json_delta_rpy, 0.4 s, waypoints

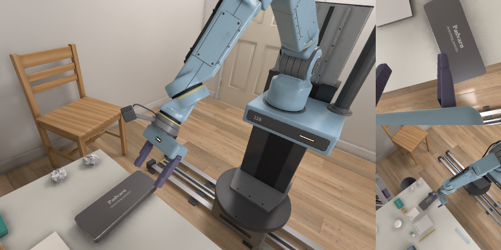R 692 -126 138, 66 -8 -75, -12 -99 0, 66. Camera 906 155 467, -68 -50 -54, -64 77 8

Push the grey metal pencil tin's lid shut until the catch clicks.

{"arm": {"position": {"x": -12.7, "y": 1.2, "z": 11.7}, "rotation": {"roll": 0.0, "pitch": 0.1, "yaw": 0.0}, "grip": 0.99}}
